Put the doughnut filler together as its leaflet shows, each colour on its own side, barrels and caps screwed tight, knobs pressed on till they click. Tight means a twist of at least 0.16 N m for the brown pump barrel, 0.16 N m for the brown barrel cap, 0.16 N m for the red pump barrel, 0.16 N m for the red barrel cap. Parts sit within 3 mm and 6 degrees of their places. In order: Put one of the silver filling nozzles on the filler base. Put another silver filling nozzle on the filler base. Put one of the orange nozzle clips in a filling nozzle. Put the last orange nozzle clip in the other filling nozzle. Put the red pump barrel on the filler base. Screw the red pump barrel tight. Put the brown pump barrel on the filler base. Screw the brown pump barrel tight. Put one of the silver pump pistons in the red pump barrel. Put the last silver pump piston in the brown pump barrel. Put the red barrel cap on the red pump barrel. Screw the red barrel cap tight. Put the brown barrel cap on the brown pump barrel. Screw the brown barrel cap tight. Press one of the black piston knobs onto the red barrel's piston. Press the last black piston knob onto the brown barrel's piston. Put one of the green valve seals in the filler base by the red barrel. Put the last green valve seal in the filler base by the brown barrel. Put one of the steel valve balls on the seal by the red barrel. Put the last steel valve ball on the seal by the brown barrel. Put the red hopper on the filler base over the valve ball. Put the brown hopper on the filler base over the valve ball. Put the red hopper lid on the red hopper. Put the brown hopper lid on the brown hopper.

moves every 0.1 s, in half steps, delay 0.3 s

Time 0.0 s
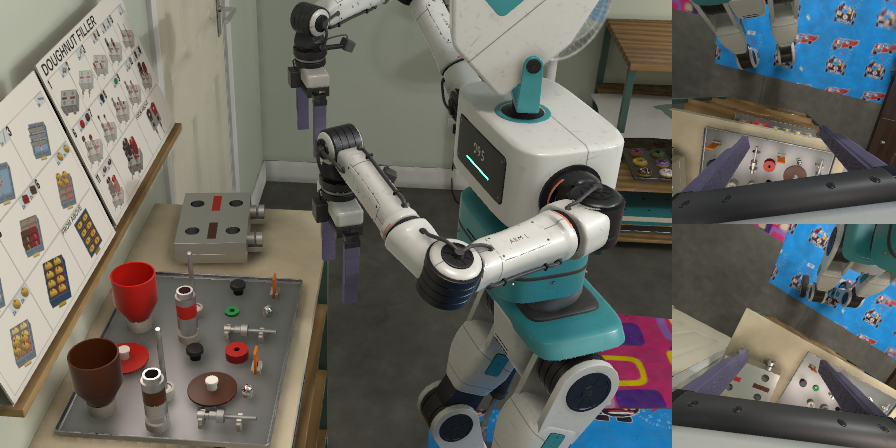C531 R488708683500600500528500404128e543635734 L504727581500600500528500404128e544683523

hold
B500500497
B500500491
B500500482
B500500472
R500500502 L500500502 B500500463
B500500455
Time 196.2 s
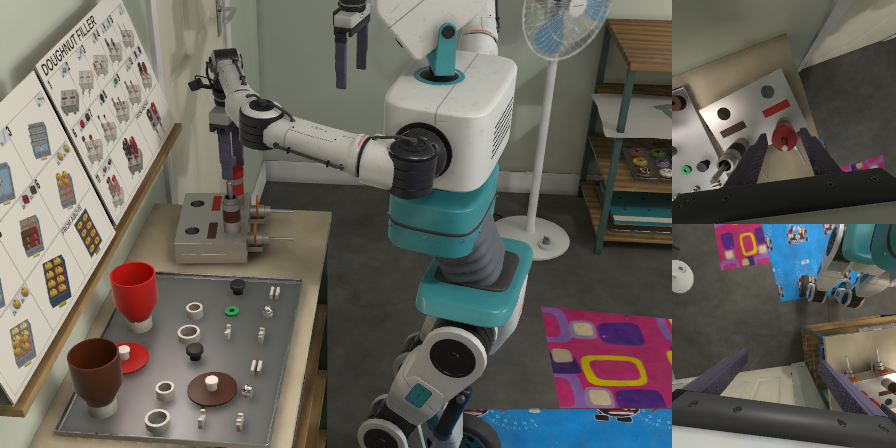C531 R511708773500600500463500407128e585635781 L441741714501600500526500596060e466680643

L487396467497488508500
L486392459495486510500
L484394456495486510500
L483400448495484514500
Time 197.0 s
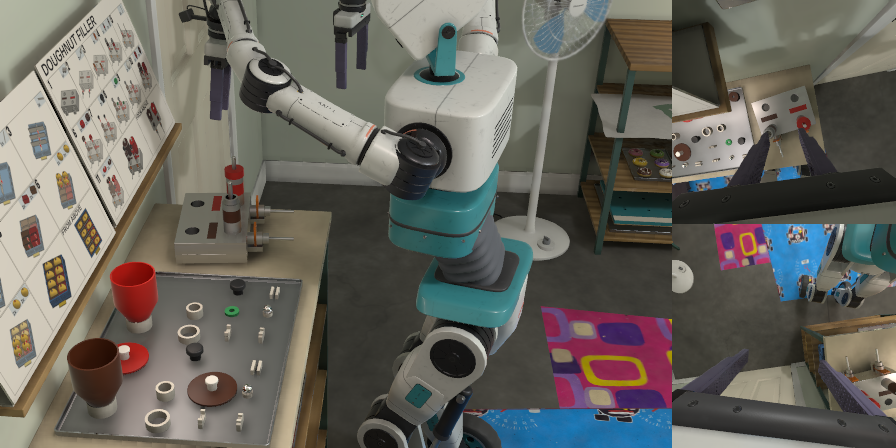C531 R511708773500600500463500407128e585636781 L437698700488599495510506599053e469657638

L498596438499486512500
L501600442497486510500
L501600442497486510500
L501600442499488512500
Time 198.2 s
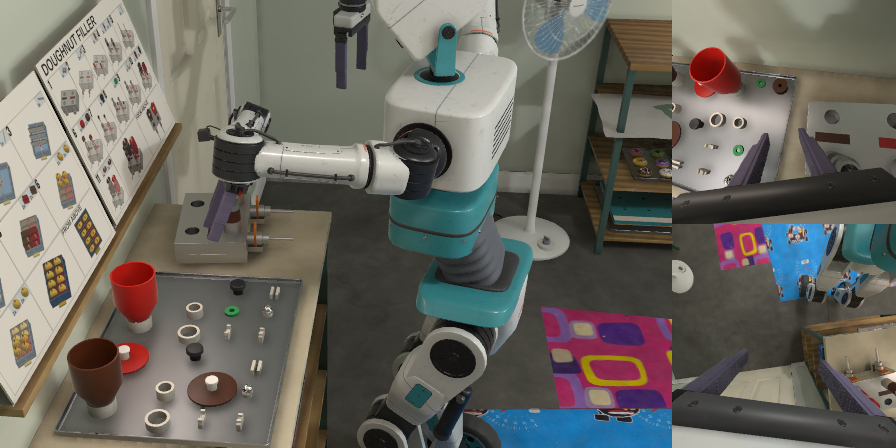C531 R511708773500600500463500407128e585636781 L434754657463591481472508596053e459673598

L393528480501486516500
L388512490501488514500
L394506494501490512500
L418500498501492510500
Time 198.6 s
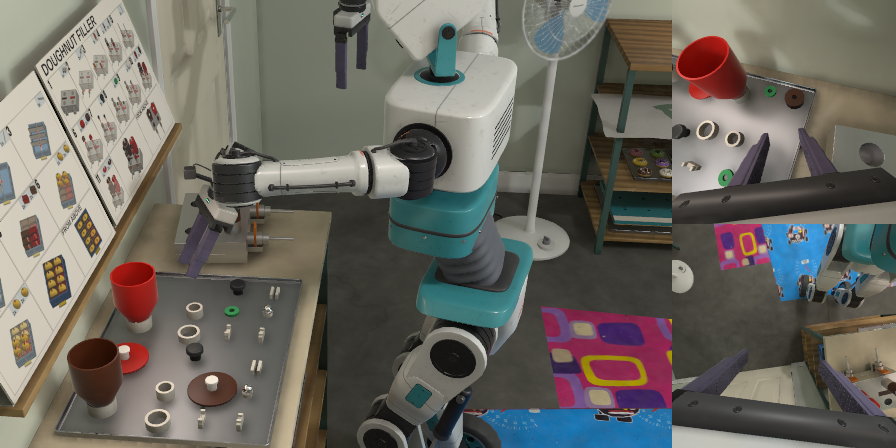C531 R511708773500600500463500407128e585636781 L419769648455586476460505591053e459683594

L448498499501496508500
L474498502
hold
hold
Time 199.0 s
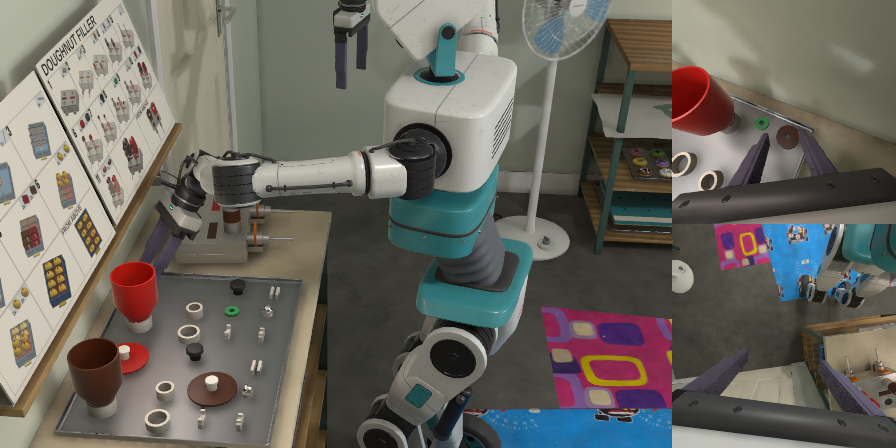C531 R511708773500600500463500407128e585636781 L398770646451583472452501588053e458687600

L500498502
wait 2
L500514500e499500506
L502526500
L502528500
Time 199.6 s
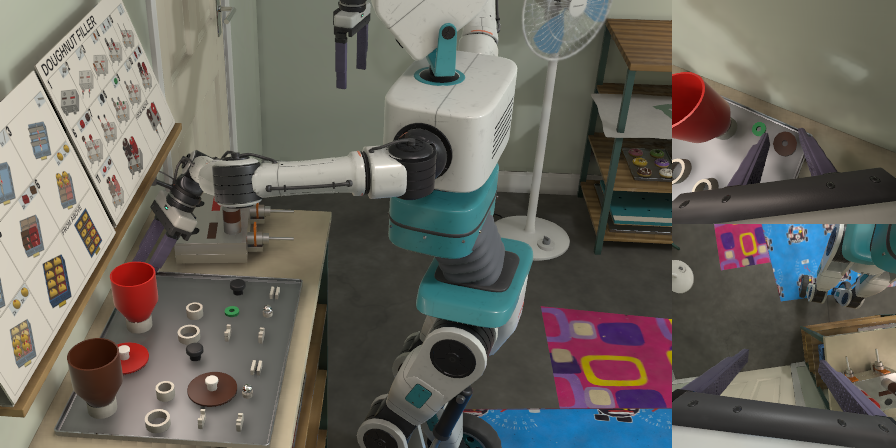C531 R511708773500600500463500407128e585636781 L396770646450582473453500588053e458688600

L502522500
L500510500
L500502500
hold
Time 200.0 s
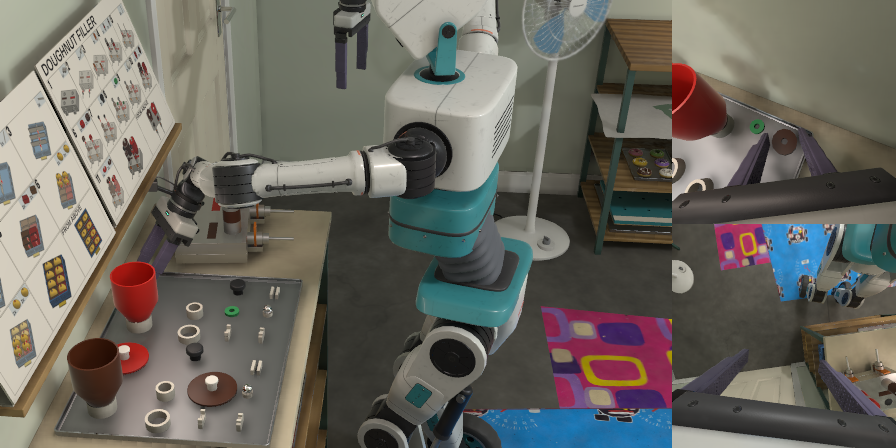C531 R511708773500600500463500407128e585635781 L397774646450582473453500588053e458689602

L500500500500498500460
L500500500500498500460
L500500500500500500460
hold
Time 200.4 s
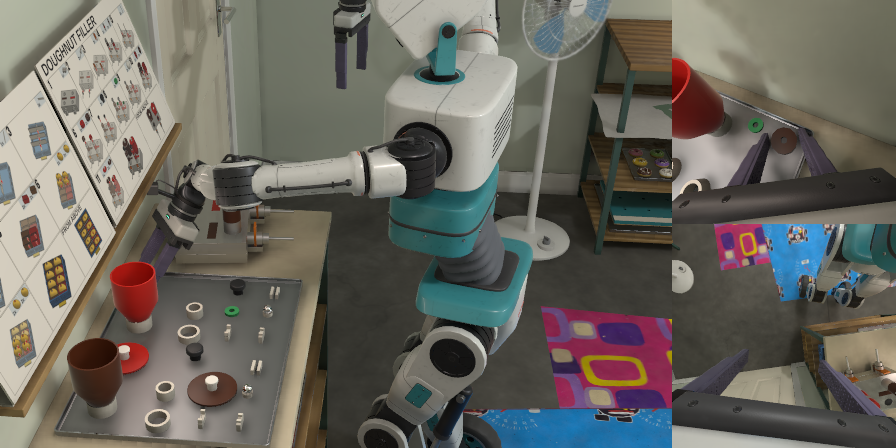C531 R511708773500600500463500407128e585635781 L397776647450582473452500588053e458690602

hold
L500500500500500500490
L500500500500500500490
L500500500500500500490
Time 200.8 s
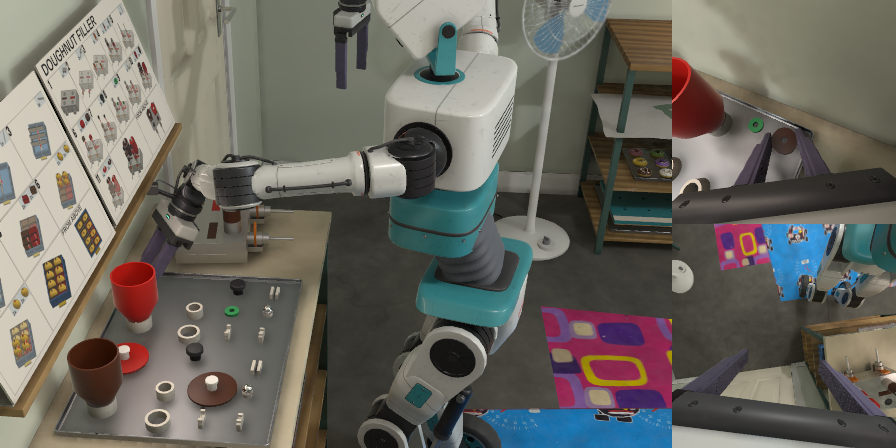C531 R511708773500600500463500407128e585635781 L397776647450582473452500588042e458690602

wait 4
L520488502
L546476502500502500500
L576476503500504500500
L600480507500504500500
Re500502500 L595458517500504500500e501472492
L574428527498504498500
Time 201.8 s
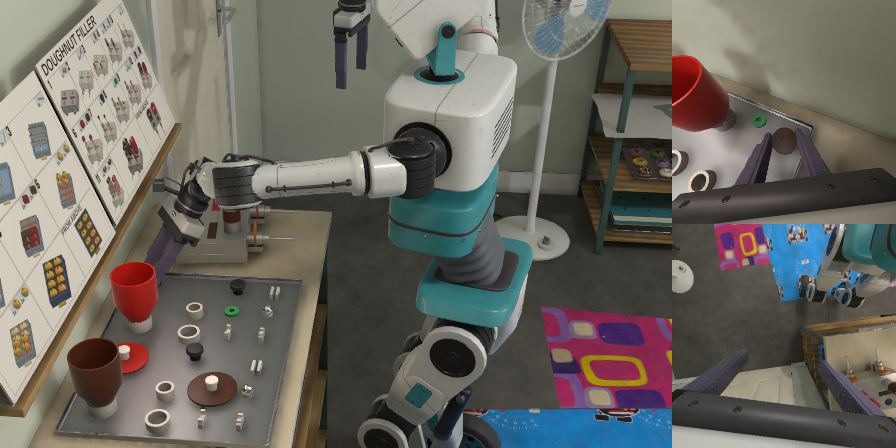C531 R511708773500600500463500407128e585635781 L402773647449582473453500588042e458688600

L547406532498504498500
L523392534498504498500
L513388537500504498500
L511388537
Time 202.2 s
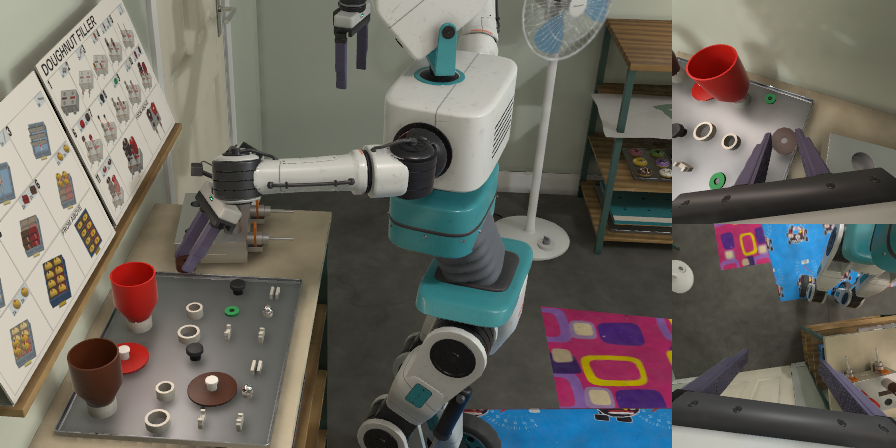C531 R511708773500600500463500407128e585636781 L422760652448582476457499590042e459680597

L513388537498504500500e508442527
L513388537498504500500e511438529
L511390537500504500500e516436528
L513392537500504500500e523428528
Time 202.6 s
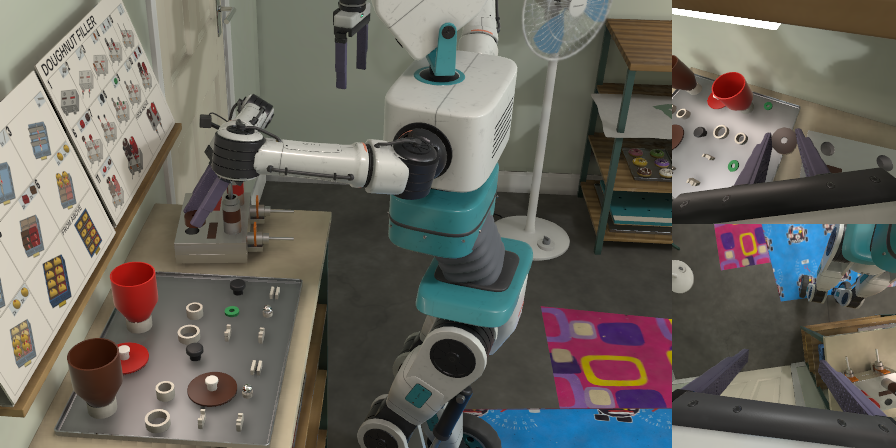C531 R511708773500600500463500407128e585635781 L425739659448582477459499591042e459671600

L520398544500506500500e531422537
L527420551500508500500e530434541
L534490549500506502500e514474541
L538564544500506502500e494516542
